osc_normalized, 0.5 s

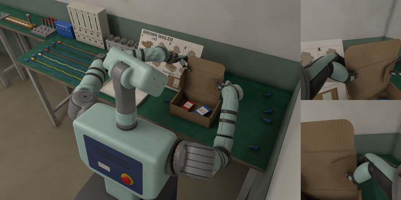R 648 -122 158, 23 71 -67, 95 -31 0, 1, tips 12 37 101, 17 50 104, 3 52 104. L 662 40 210, -1 -70 -72, -100 2 0, 4, tips 15 -32 104, 18 -49 106, 4 -48 105. Base. Camera -354 -361 1037, 60 40 -70, 51 -86 -5

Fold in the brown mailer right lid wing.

[-0.021, -0.087, 0.057, -0.175, 0.060, 0.008, 0.93, -0.020, -0.087, 0.033, 0.002, 0.093, 0.035, -0.003, 0.047, 0.013, 0.065, 0.228, 0.132, 0.459, 0.008, 0.128, -0.14, -0.007, 0.119, 0.002, -0.001, -0.100, 0.000, -0.003, -0.108, 0.000, 0.000, 0.000, 0.000]
